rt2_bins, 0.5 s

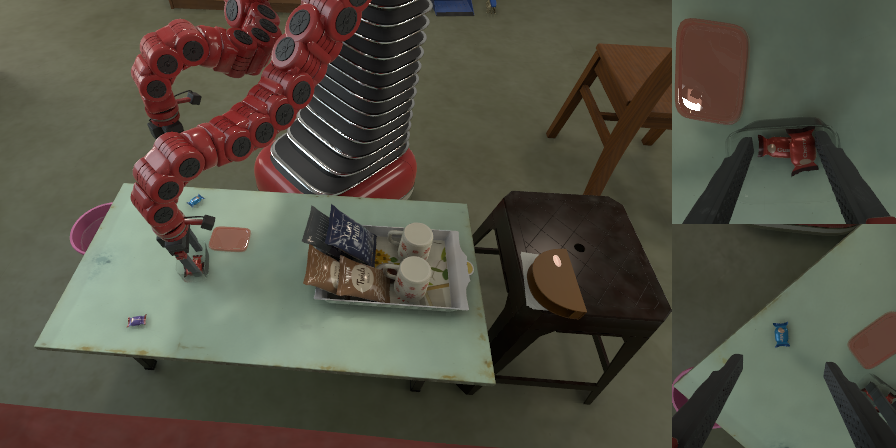R 508 -8 151, 2 1 -100, 0 100 1, 80. L 612 190 32, -11 0 -99, 51 86 -6, 61. Camera 701 816 870, -40 -46 -79, -76 65 0

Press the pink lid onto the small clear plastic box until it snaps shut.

0 129 127 128 128 128 127 0 136 125 130 127 126 125 0
